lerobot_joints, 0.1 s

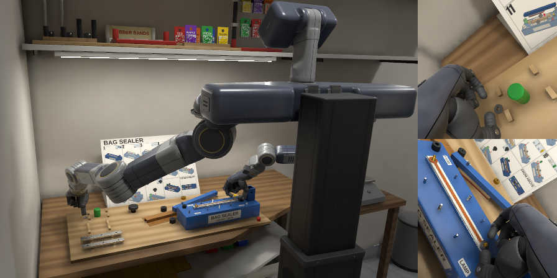R joints 36 59 -101 101 36 -55 37, 456 -12 81, 0 0 -100, 79 62 0, 10, tips 17 30 107, 18 65 108, 7 44 74, -10 41 65, -21 40 59. L joints 63 62 -73 36 77 -43 -28, 571 572 33, 0 0 -100, -99 -14 0, 12, tips 17 -28 106, 17 -66 108, 6 -44 74, -10 -41 66, -22 -39 59. Torso joints 646. Base. Camera -736 491 657, 92 -30 -25, -30 -95 3
{"right_j1.pos": 36.5, "right_j2.pos": 59.4, "right_j3.pos": -100.7, "right_j4.pos": 100.8, "right_j5.pos": 36.2, "right_j6.pos": -55.2, "right_j7.pos": 37.4, "right_grip.pos": 10, "right_thumb_x.pos": 17.3, "right_thumb_y.pos": 29.6, "right_thumb_z.pos": 106.5, "right_index_x.pos": 17.5, "right_index_y.pos": 64.6, "right_index_z.pos": 107.7, "right_middle_x.pos": 6.5, "right_middle_y.pos": 43.9, "right_middle_z.pos": 73.9, "right_ring_x.pos": -9.9, "right_ring_y.pos": 41.2, "right_ring_z.pos": 64.8, "right_little_x.pos": -21.3, "right_little_y.pos": 39.6, "right_little_z.pos": 58.8, "left_j1.pos": 62.6, "left_j2.pos": 62.0, "left_j3.pos": -73.1, "left_j4.pos": 36.3, "left_j5.pos": 77.2, "left_j6.pos": -42.6, "left_j7.pos": -28.1, "left_grip.pos": 13, "left_thumb_x.pos": 17.5, "left_thumb_y.pos": -27.6, "left_thumb_z.pos": 106.0, "left_index_x.pos": 17.4, "left_index_y.pos": -66.4, "left_index_z.pos": 108.1, "left_middle_x.pos": 5.8, "left_middle_y.pos": -43.8, "left_middle_z.pos": 73.8, "left_ring_x.pos": -9.8, "left_ring_y.pos": -40.6, "left_ring_z.pos": 65.9, "left_little_x.pos": -21.7, "left_little_y.pos": -39.1, "left_little_z.pos": 59.4, "t1.pos": 646.0, "forward.pos": 0.0, "left.pos": 0.0, "turn_left.pos": 0.0}

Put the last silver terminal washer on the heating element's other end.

{"right_j1.pos": 37.2, "right_j2.pos": 62.7, "right_j3.pos": -98.4, "right_j4.pos": 103.0, "right_j5.pos": 40.5, "right_j6.pos": -57.1, "right_j7.pos": 36.1, "right_grip.pos": 10, "right_thumb_x.pos": 17.2, "right_thumb_y.pos": 29.1, "right_thumb_z.pos": 106.5, "right_index_x.pos": 17.1, "right_index_y.pos": 64.5, "right_index_z.pos": 107.5, "right_middle_x.pos": 6.5, "right_middle_y.pos": 43.9, "right_middle_z.pos": 74.1, "right_ring_x.pos": -9.9, "right_ring_y.pos": 40.2, "right_ring_z.pos": 65.5, "right_little_x.pos": -21.3, "right_little_y.pos": 38.6, "right_little_z.pos": 59.7, "left_j1.pos": 61.5, "left_j2.pos": 60.7, "left_j3.pos": -72.4, "left_j4.pos": 34.2, "left_j5.pos": 77.6, "left_j6.pos": -41.1, "left_j7.pos": -30.1, "left_grip.pos": 13, "left_thumb_x.pos": 17.4, "left_thumb_y.pos": -27.6, "left_thumb_z.pos": 106.0, "left_index_x.pos": 17.7, "left_index_y.pos": -66.7, "left_index_z.pos": 107.8, "left_middle_x.pos": 5.7, "left_middle_y.pos": -43.8, "left_middle_z.pos": 73.7, "left_ring_x.pos": -9.9, "left_ring_y.pos": -40.7, "left_ring_z.pos": 65.4, "left_little_x.pos": -21.4, "left_little_y.pos": -38.7, "left_little_z.pos": 58.9, "t1.pos": 646.6, "forward.pos": -0.2, "left.pos": -0.1, "turn_left.pos": 0.0}
